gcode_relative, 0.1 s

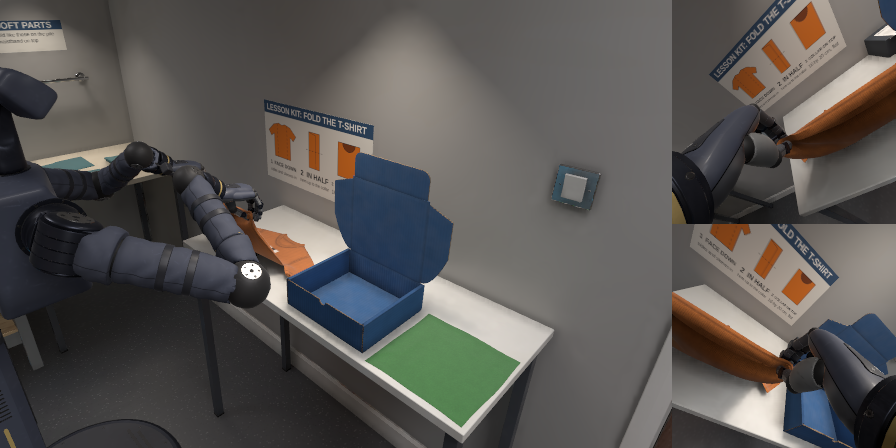R 522 -140 1022, 33 -1 -94, 94 -2 33, 0, tips 16 46 121, 21 59 125, 4 58 124, -12 54 122, -28 56 109. L 525 98 1022, 32 -1 -95, -95 2 -32, 0, tips 17 -47 121, 16 -61 126, 4 -54 124, -12 -53 122, -28 -54 109. Base. Camera -116 -1074 1549, 65 62 -44, 69 -72 1

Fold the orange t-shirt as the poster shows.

T1 G91 G1 X-2.0 Y1.3 Z8.6 A-0.2 B-0.9 C0.0 S0.0
T2 G91 G1 X-1.6 Y0.8 Z9.1 A0.0 B-0.9 C0.0 S0.0
